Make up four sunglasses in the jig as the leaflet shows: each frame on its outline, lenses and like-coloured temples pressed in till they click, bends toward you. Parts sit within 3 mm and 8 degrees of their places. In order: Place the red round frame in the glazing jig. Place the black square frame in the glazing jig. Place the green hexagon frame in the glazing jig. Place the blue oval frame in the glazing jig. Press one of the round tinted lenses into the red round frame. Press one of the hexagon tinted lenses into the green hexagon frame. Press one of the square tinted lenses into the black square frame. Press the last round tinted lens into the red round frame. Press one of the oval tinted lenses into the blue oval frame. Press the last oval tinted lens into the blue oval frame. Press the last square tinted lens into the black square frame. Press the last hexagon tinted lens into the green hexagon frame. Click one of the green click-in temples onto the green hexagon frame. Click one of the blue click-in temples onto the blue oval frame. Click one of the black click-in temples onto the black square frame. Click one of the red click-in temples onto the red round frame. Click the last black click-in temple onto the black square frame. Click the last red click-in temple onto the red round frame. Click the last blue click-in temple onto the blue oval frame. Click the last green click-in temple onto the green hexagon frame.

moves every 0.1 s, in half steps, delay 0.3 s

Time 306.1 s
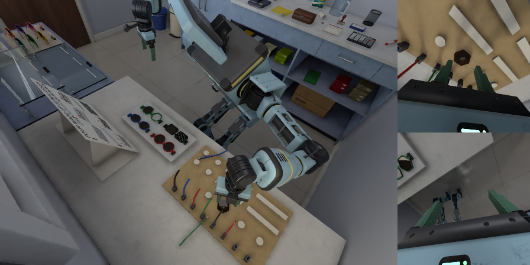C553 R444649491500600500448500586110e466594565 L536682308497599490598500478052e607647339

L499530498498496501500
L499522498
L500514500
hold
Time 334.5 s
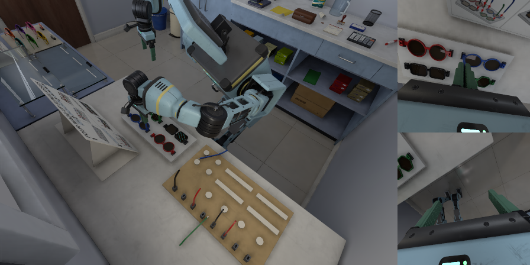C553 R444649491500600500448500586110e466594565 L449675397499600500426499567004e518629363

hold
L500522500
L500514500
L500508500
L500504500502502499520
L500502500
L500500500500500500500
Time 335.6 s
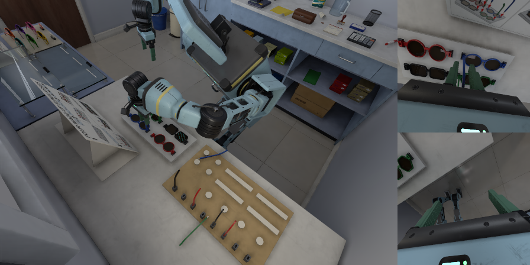C553 R444649491500600500448500586110e466594565 L449676397499600501426499568024e518630362

L514490438498500501500
L540492420
L560496414498500501500
L571500416e580498439
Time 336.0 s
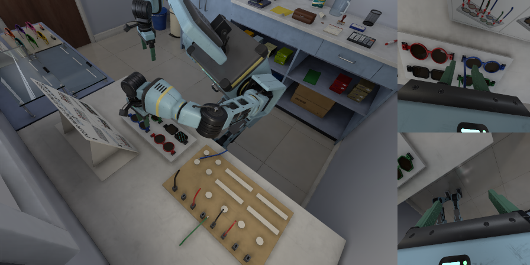C553 R444649491500600500448500586110e466594565 L448674393500600501426499568038e518630362

L577500417498500501500
L577500417
L577502417
L577502417497500499500
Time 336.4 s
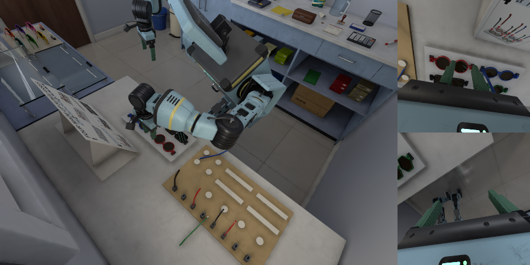C553 R444649491500600500448500586110e466594565 L460673375498600499426499568038e533630350

L577502417
L576500420
L571500423
L563502432498500501500e567506489
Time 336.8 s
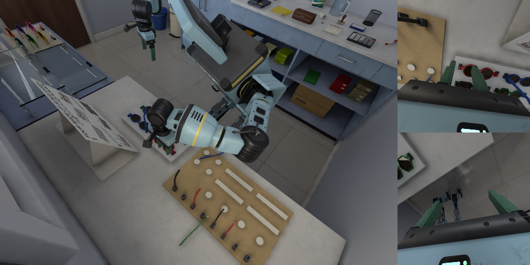C553 R444649491500600500448500586110e466594565 L477674356498600498426500568038e552632339

L547502452
L529498471
L512498485
hold
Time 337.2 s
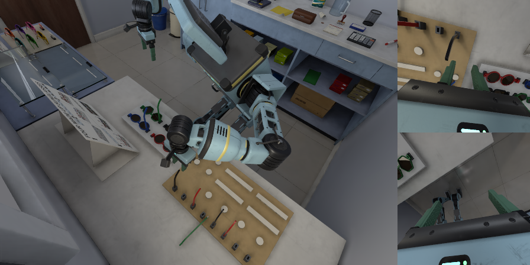C553 R444649491500600500448500586110e466594565 L492674339497600497426500568038e569635335

hold
hold
hold
L491506489500500500486
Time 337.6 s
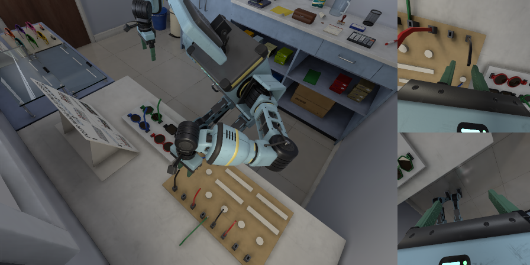C553 R444649491500600500448500586110e466594565 L496674335497600497426500568038e573636335

L481512479500502500500
L477516472
L476518471498502501500
L476514475
L479510480
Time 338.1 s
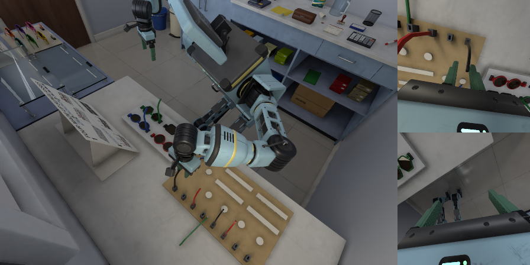C553 R444649491500600500448500586110e466594565 L494675333497600497427500568024e571636335

L484508484
L488508486
L493504490
hold
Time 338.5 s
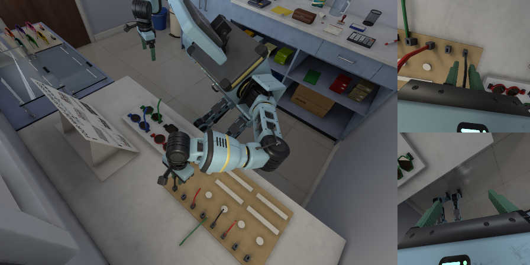C553 R444649491500600500448500586110e466594565 L490678328497600496427500569024e567637335

hold
L501500502500500500476
hold
L500500500
